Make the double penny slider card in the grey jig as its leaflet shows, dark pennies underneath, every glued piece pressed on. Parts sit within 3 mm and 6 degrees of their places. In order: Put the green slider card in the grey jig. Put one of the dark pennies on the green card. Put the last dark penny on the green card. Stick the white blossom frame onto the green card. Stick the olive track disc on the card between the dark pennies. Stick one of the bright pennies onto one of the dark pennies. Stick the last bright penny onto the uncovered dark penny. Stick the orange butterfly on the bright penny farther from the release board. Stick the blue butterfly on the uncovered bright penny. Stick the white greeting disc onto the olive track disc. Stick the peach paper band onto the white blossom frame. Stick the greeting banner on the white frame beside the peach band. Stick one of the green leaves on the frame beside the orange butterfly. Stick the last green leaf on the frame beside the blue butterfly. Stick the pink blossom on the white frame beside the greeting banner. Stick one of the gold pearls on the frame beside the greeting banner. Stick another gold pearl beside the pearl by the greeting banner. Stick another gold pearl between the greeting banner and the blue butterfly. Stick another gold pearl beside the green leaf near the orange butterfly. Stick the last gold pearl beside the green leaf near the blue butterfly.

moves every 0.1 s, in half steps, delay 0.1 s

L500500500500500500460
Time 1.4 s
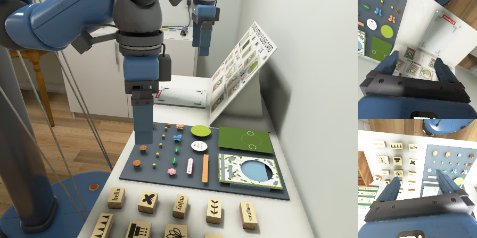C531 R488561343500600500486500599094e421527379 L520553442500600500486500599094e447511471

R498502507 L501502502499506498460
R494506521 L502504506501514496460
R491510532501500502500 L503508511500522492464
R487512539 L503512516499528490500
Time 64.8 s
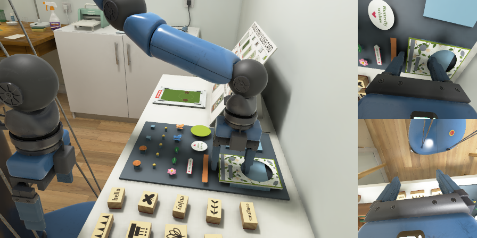C531 R448593326492600501506500600094e373539330 L537603364500600500599500487066e471520403

L500500500500500500482
hold
hold
hold
hold
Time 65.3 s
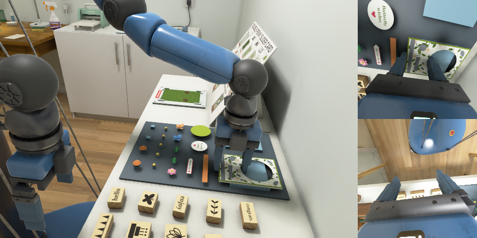C531 R448593326492600500506500600094e373539330 L537603364500600500599500487055e471520403

hold
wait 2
L492472506
L483448516499500498500
L465446532
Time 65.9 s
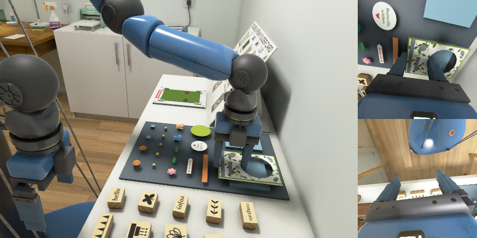C531 R448593326491600501506500600094e373539330 L535597365501600499599499487055e467525406

L450452547499500498500
L437460560
L428468570500500500500
L427476575500500500500
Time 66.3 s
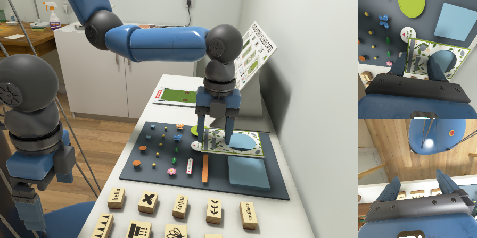C531 R447593326492600501506500600094e373539330 L522588377503600498599497487055e451538417

L429480583500500500500
L434484589
L439488594502500499500
L449492600
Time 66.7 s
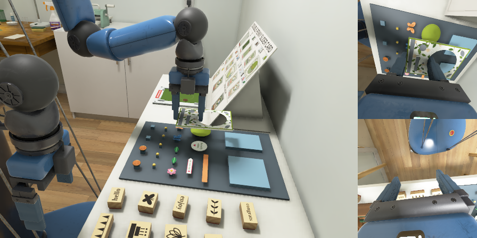C531 R448593326492600501506500600094e373539330 L508584396504600498599496487055e434545428

L458498604
L466506606
L474512609503500501500
L482518611
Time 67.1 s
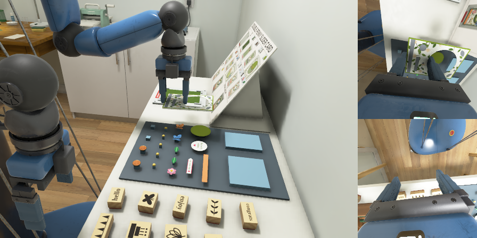C531 R448593326492600501506500600094e373539330 L500585420504600498599496487055e422547435

L486522611503500501500
L490524609504500503500
L493526610
L494530609504500503500
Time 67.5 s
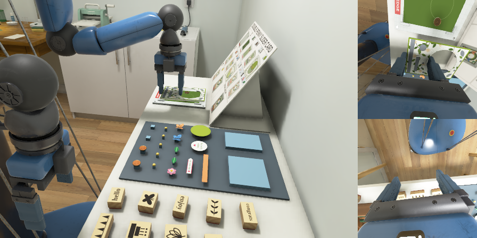C531 R447593326492600501506500600094e373539330 L498590444503600499599497487055e418547436

L495534607
L498536598502500504500
L498540582
L497540558
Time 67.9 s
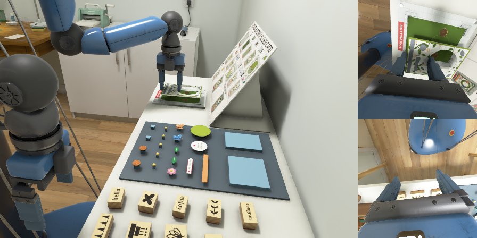C531 R448593326492600501506500600094e373539330 L497598464500600499599500487055e422547438

L497534533
L499522514
L500510504
hold
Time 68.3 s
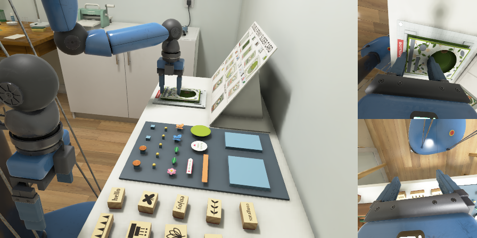C531 R447593326492600500506500600094e373539330 L497603469500600500599500487055e423546439

hold
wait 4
L500502500
L500506500
L500508500
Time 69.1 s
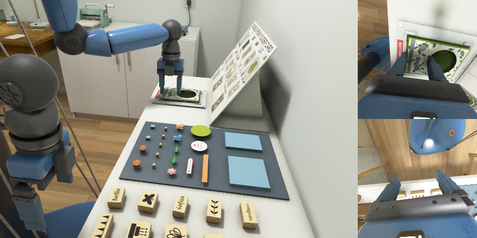C531 R448593326492600500506500600094e373539330 L497604469500600500599500487055e423546439

L500508500
hold
hold
L498502501501500502510
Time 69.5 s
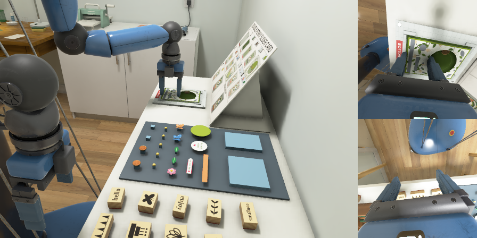C531 R448593326492600500506500600094e373539330 L497605469500600500599500487055e423546439

L498502501500500500507
L500500500500500500500
hold
hold
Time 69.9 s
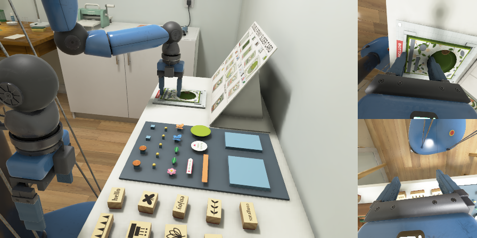C531 R448593326492600500506500600094e373539330 L497605469500600500599500487062e423546439

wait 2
L500494500
L498488501
L486488503
L474494502
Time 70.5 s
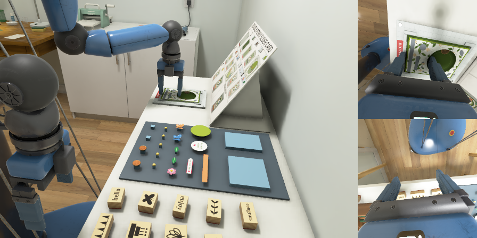C531 R448593326492600500506500600094e373539330 L496603469500600500599500487062e422547438

L470500502
L475502504
L486506503
L496508500
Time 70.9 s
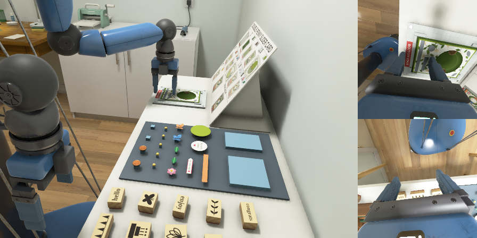C531 R447593326492600500506500600094e373539330 L490603470500600500599500487062e418547437

L500506500
hold
hold
L502480495500496500510
L507454487500488500500
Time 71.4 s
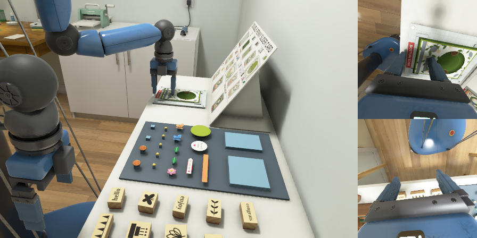C531 R447593326492600501506500600094e373539330 L490603470500600500599500488062e417547436

L517438473500478500500
L525438457501470497500
L529448448501466497500
L530462446499466498500
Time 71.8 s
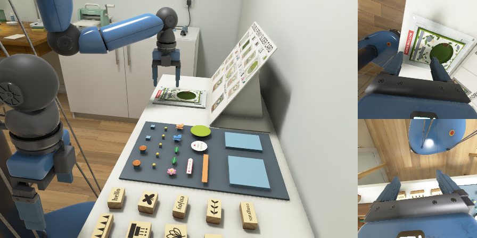C531 R448593326492600500506500600094e373539330 L495590463502600501600498506071e420547437

L529472448496466497500
L529478448496464497500
L527482449497464499500
L525484448497464499500
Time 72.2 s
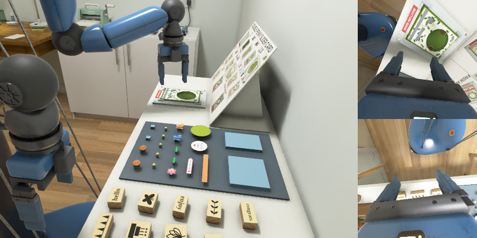C531 R448593326492600500506500600094e373539330 L501584451503600501594497533071e424546437

L525488448497464499500
L523490449497464499500
L521494450497464499500
L523496449497464499500
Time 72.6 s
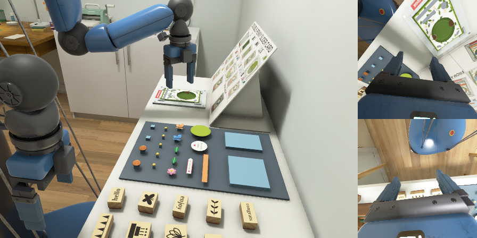C531 R448593326492600500506500600094e373539330 L506582439504600500582497558071e428546436

L523498449497464499500
L521500450497464499500
L522504448496464502500
L521508446496466502500
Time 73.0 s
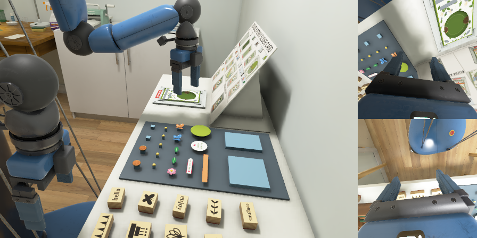C531 R448593326492600500506500600094e373539330 L511582428504600500562497578071e434545434

L523510445498466501500
L523514445498464501500
L522522443498464501500
L522532443499464503500
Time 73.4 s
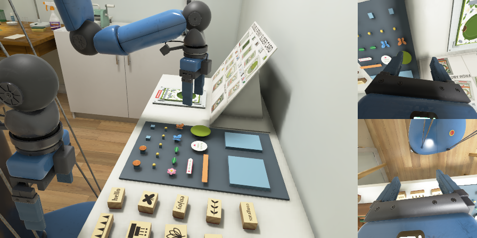C531 R448593326492600500506500600094e373539330 L517585416503600500539499592071e439544431

L521544446499466503500
L519552451499472503500
L513550468499480503500
L508544485498488501500
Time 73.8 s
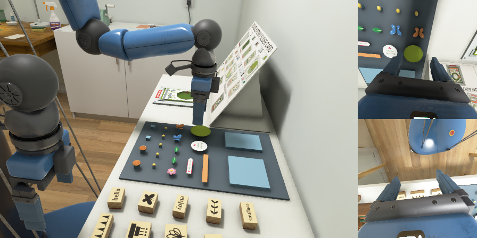C531 R448593326492600500506500600094e373539330 L521595404500600500516500599071e445542427

L502532495
L499520498
L500514500
L500508500
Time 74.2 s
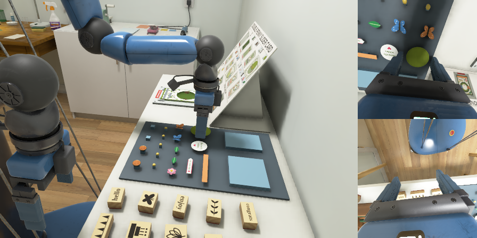C531 R448593326492600500506500600094e373539330 L522602403500600500512500599071e445541427

L500502500
hold
L500500500
hold
L500500500500500500481
hold
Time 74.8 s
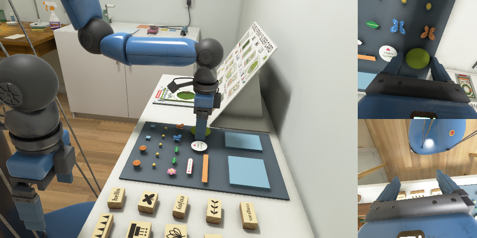C531 R448593326492600500506500600094e373539330 L522603403500600500513500599071e445541427

hold
hold
hold
hold
hold
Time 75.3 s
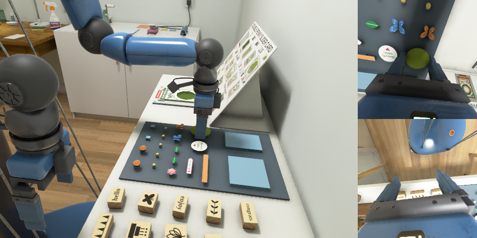C531 R448593326492600500506500600094e373539330 L522603403500600500513500599059e445541427

hold
L491476500500500496500
L478454501498500492500
L452450503496500488500
L430458508493500483500
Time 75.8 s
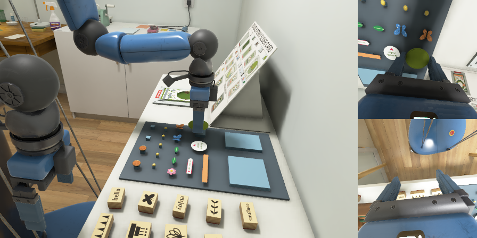C531 R448593326491600501506500600094e373539330 L516595403506600498513501599059e437544429

L414468516492500481500
L412472526493500483500
L425470546496500484500
L441468568499500485500
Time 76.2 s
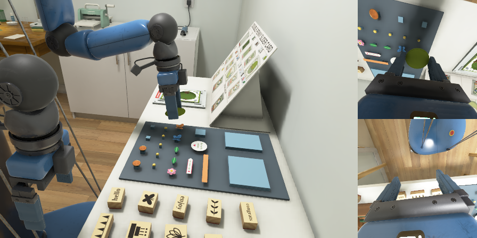C531 R447593326492600501506500600094e373539330 L498588409520598493513504599059e413547437

L458466583502498487500
L474468593507498492500
L493480599510498497500
L510494601512498501500
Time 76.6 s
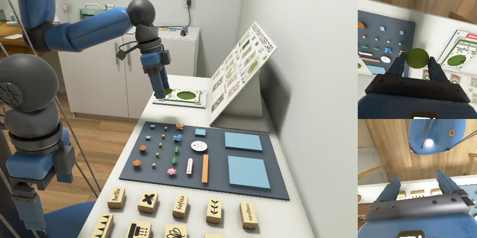C531 R447593326492600501506500600094e373539330 L493581429526596496513500599059e400545437

L526508600510500506500
L539522595509500509500
L547532588507498514500
L549538580505498518500
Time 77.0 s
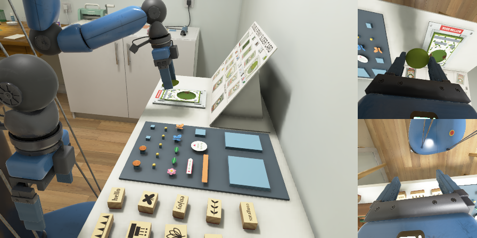C531 R447593326492600501506500600094e373539330 L500585449520598502512496599059e412547435

L551544575501500520500
L548548570499500519500
L538548555496500518500
L528548540497500515500
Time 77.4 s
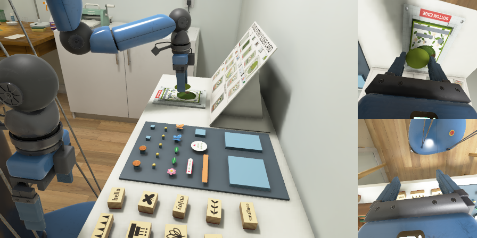C531 R448593326492600501506500600094e373539330 L510596464505600500513499599059e431545440

L516540526498500510500
L507530512500500504500
L502516504
hold
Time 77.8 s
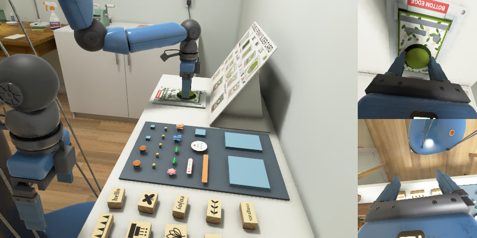C531 R448593326492600500506500600094e373539330 L512603467500600500513500599059e436544443

hold
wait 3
L499500498
L499502498
L501504497
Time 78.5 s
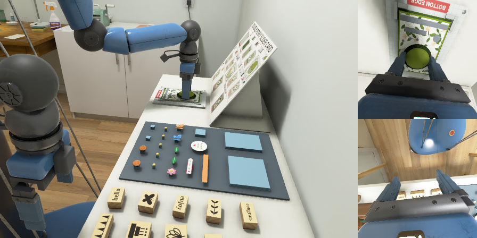C531 R448593326492600500506500600094e373539330 L512603467500600500513500599059e436544442

L500506500
hold
hold
hold
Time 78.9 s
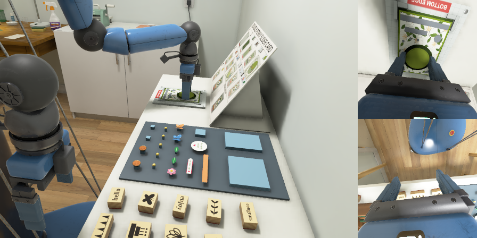C531 R448593326492600501506500600094e373539330 L513604467501600500513500599059e436544442

L500502500498500501510
L500502500498500501503
L500500500
L500498500
L499496489
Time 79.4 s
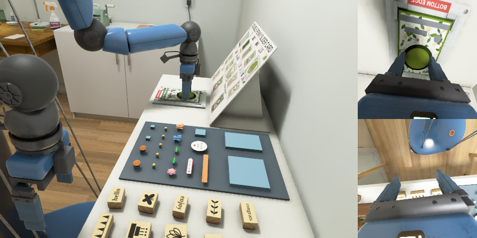C531 R447593326492600500506500600094e373539330 L512604467500600499513501599064e437544443

L497494472
L495496460
L495500460
L497504472
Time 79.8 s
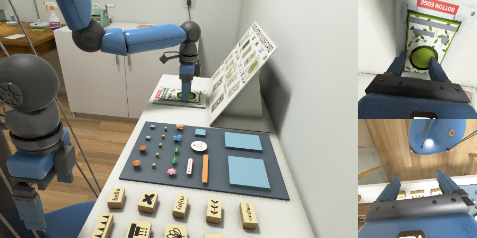C531 R448593326492600500506500600094e373539330 L512603461500600499513501599062e434545440

L498508488
L499508498500500500500
L500506500
hold
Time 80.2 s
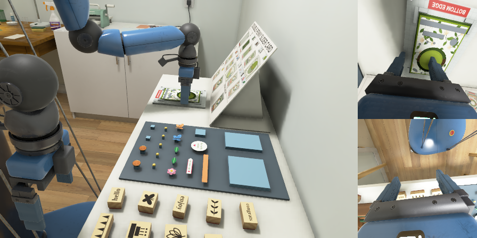C531 R447593326492600501506500600094e373539330 L511604458500600500513500599062e434545440

hold
L495482491498500501469
L490458476
L478452450
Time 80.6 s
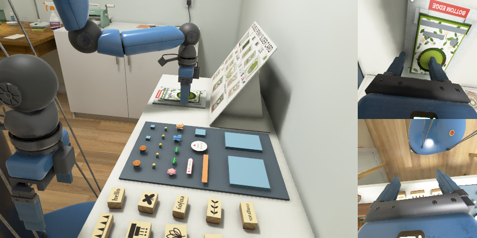C531 R448593326492600500506500600094e373539330 L511601456500600500513500599062e432545439

L466460427
L459470413
L457480405
L458488403
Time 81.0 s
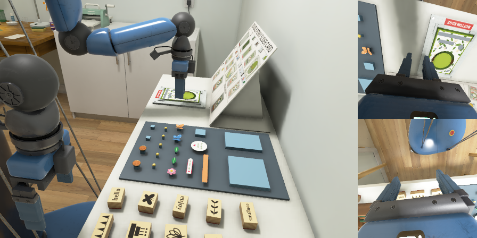C531 R447593326492600500506500600094e373539330 L503593440500600500513500599031e423547436

L462492402
L466498401
L465502399
L465504399
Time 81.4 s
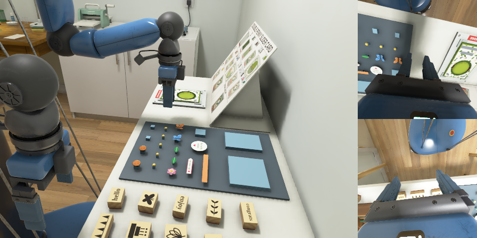C531 R448593326492600500506500600094e373539330 L495592418500600500513500599031e418547435

L467506400
L467510400
L467514400500500500500
L469516408
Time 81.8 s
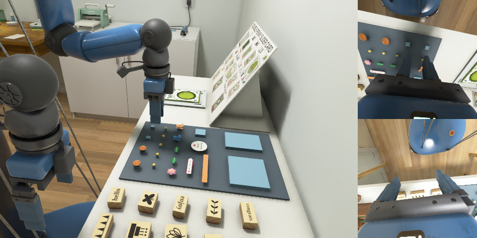C531 R447593326492600500506500600094e373539330 L487593396500600500513500599031e419547434

L472518417
L479524439
L487526462
L495524482
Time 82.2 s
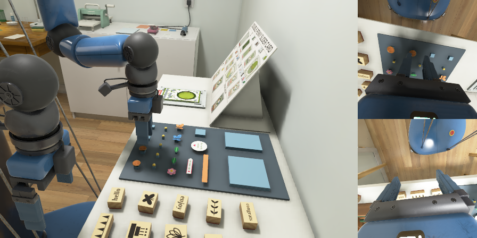C531 R448593326492600500506500600094e373539330 L482598381500600501513499599031e421547431

L499520494
L500514500
L500508500
L500504500
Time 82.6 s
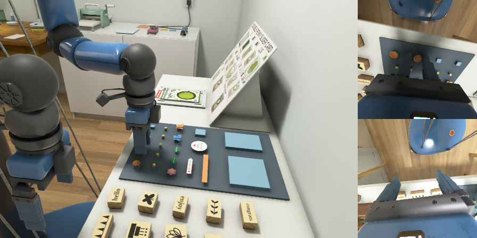C531 R448593326492600500506500600094e373539330 L482602379500600500513500599031e421547431

hold
hold
L500500500500500500482
hold
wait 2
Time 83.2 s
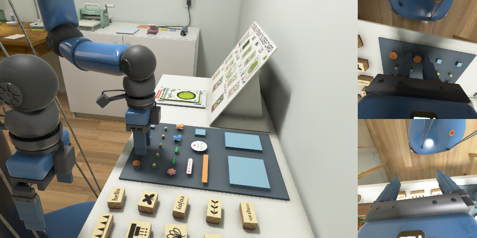C531 R448593326492600500506500600094e373539330 L482602379500600500513500599026e421547431

hold
hold
hold
hold
L504478512
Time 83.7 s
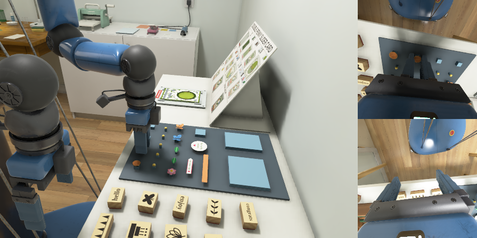C531 R448593326492600500506500600094e373539330 L482602379500600500513500599019e421547431

L509456529
L517454554
L524462575
L529470589
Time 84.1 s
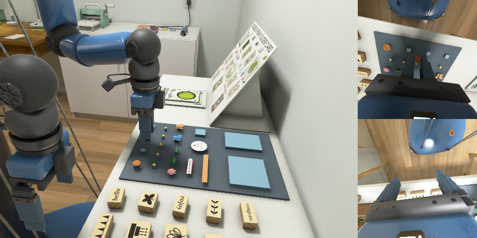C531 R447593326492600501506500600094e373539330 L485593390500600499513501599019e419547434

L533480596
L534486598
L534488598
L534488599
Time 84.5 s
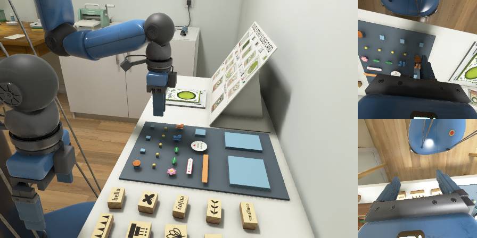C531 R448593326492600501506500600094e373539330 L492589412500600499513501599019e418547435

L534490599
L534494598
L533500600
L533508600
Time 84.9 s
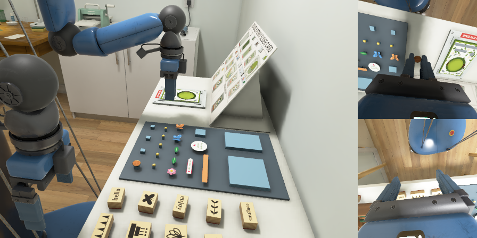C531 R448593326492600501506500600094e373539330 L500588433500600499513501599019e422547436

L534514599
L534518598
L534520598
L533524596
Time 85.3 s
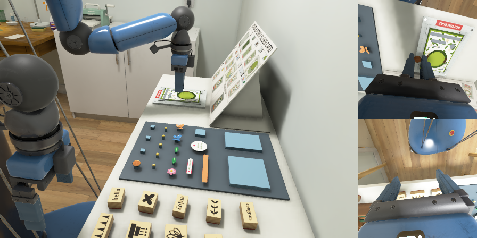C531 R448593326492600501506500600094e373539330 L507592455500600499513501599019e430546439

L533528591
L527530581
L522532563
L514532540
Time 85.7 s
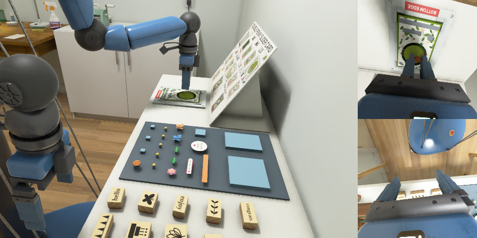C531 R448593326492600500506500600094e373539330 L513599473500600500513500599019e438544444

L507526521
L502514508
L501504502
hold
